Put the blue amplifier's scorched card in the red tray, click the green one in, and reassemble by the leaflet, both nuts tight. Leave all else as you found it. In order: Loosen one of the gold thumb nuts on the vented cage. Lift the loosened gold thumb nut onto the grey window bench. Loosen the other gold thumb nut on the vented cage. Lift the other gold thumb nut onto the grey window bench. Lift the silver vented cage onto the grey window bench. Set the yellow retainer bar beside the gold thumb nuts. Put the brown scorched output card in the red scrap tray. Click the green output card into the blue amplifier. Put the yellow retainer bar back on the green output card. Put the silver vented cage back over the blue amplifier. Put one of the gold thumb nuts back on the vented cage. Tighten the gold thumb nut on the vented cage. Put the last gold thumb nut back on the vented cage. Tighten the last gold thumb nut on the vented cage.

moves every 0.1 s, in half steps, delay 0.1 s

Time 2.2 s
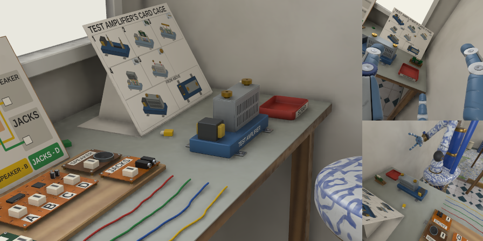C519 R618560599413507549549499587142t500418647i571541647m429541647e641506513

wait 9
R496500501499498498500
R476504502492492491500t500506500i495497500m505497500
R450508503486484483500t500512500i490494500m510494500
R437508504482480479500i490494500m510494500
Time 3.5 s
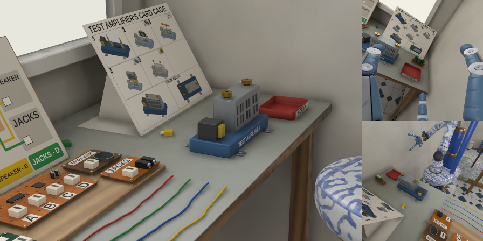C519 R615561600411512545545501589141t500421647i568539647m432539647e639505515

R433506502482478476500t500509499i491495499m509495499
R432502501483480475500t500506500i491495500m509495500
R431502499483484475500t500505500i490495500m510495500
R432500498483486475500t500506500i490494500m510494500
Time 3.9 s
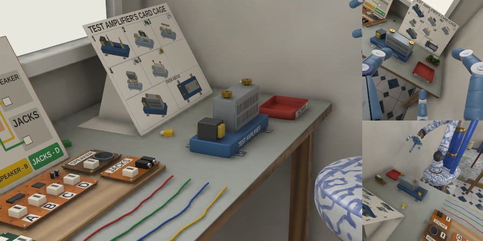C519 R600563599410533528532506595114t500433647i556532647m444532647e632502515

R434500496485488473500t500507500i490494500m510494500
R431498496486490472500t500508500i490494500m510494500
R431498493488492474500t500508500i490494500m510494500
R430498492489494472500t500508500i490494496m510494496
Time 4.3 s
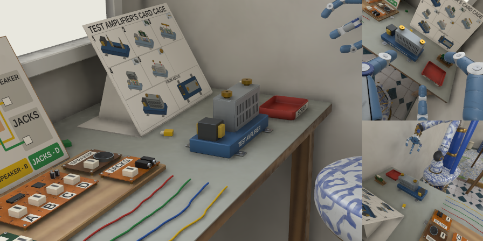C519 R588564598416551517526510596094t500441647i545526647m455526647e630503512

R430500492489496472500t500508500i490494492m510494492
R430500489489498472500t500509500i490494488m510494488
R431500488492498472500t500509498i490494489m510494489
R433502486494498471500t500512493i490495493m510494493
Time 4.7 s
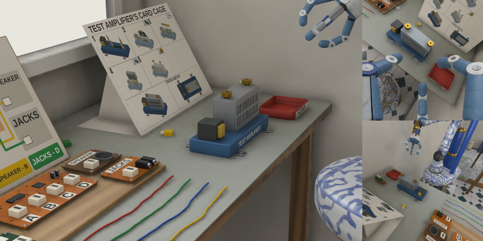C519 R571565596430571509525513596063t500452647i531518637m469518637e628503511

R432506485494500471500t500512489i496498497m504498497
R430508486494502471500t500512488i497499499m503499499
R432510485493502474500t500511492i498499500m502499500
R433516484494502471500t500508496m502499500
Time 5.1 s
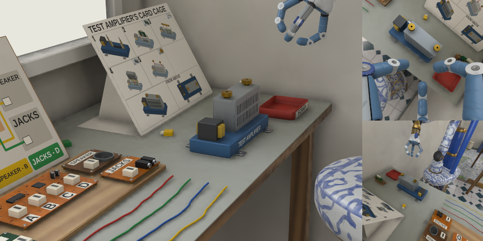C519 R558566592447584505528512595044t500467635i524514633m476514633e624501515

R432520482495502470500t500506501i489493494m511494494
R431522481495504470500t500494504i499499500m501499500
R433524484495504473500t500498500
R436528484496504474500t500503497i503502502m497502502
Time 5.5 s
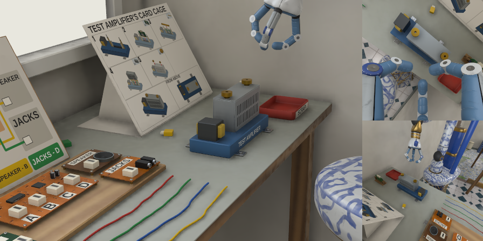C519 R544571588467594502532509594033t500470636i519511631m481511631e617499523

R439530484496504474500t500505497i503502501m497502501
R440532483496506474500
R442534484499506474500
R442536484499504474500
